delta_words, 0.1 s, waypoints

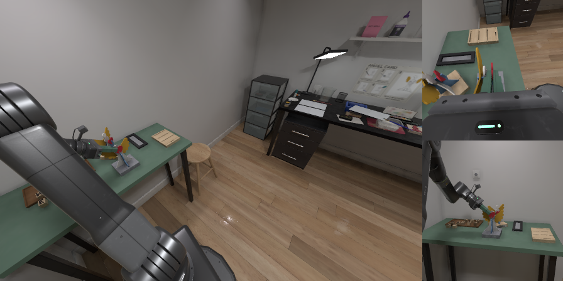R -487 475 527, 49 62 61, 78 0 -62, 3. Base. Camera 1425, 0 62 78, 100 0 0

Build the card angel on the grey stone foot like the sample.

R down 10 tipaway 0 close 3 B500500500
